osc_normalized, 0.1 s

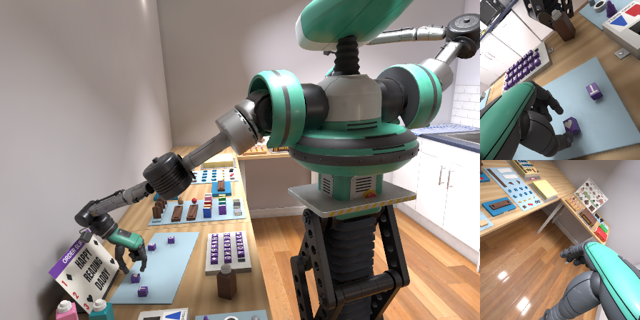R 414 -241 526, 0 0 -100, 100 0 0, 96, tips 15 -12 123, 21 106 124, 4 106 125, -13 107 122, -28 104 102. L 211 601 52, 0 -1 -100, 17 98 -1, 19, tips 15 -23 124, 15 -70 125, 6 -44 74, -10 -41 66, -21 -39 59. Base. Camera -696 509 606, 93 -28 -25, -30 -95 -5

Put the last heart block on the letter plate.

[0.000, 0.000, 0.000, 0.000, 0.000, 0.000, -1.00, 0.000, 0.000, 0.000, 0.000, 0.000, 0.000, 0.000, 0.000, 0.000, 0.000, 0.000, 0.000, 0.000, 0.000, 0.000, 0.000, 0.000, 0.000, 0.000, 0.000, 0.000, 0.61, 0.000, 0.000, 0.000, 0.000, 0.000, 0.000, 0.000, 0.000, 0.000, 0.000, 0.000, 0.000, 0.000, 0.000, 0.000, 0.000, 0.000, 0.000]
